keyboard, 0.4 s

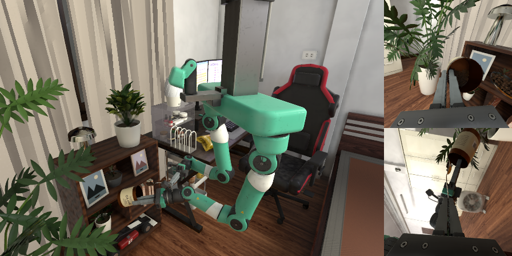R -98 644 865, -34 -5 -94, -8 100 -2, 2. L -251 667 763, -99 15 -3, -7 -24 97, 5. Base. Camera 1368, 0 37 93, 100 -1 0

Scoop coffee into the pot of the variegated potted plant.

R> a13 r28 w35 e7 x2 L> x2
